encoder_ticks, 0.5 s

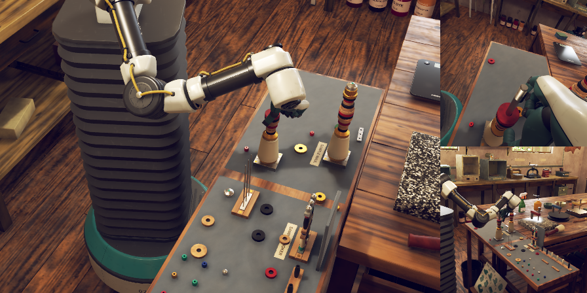R joints 20 45 97 87 -99 -33, 415 -333 1024, -27 18 -95, 55 84 0, 29, tips 16 16 107, 16 77 107, 6 44 73, -10 40 64, -21 38 57. Torso joints 451. Base. Camera 332 -1408 1895, -4 74 -67, 100 6 1
2275,2563,3148,3037,918,1670,29,16,16,107,16,77,107,6,44,73,-10,40,64,-21,38,57,451,0,0,2048

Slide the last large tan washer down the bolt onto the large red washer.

2297,2668,2966,3089,983,1548,30,16,16,107,16,78,107,6,43,74,-10,40,66,-21,39,59,451,0,0,2048
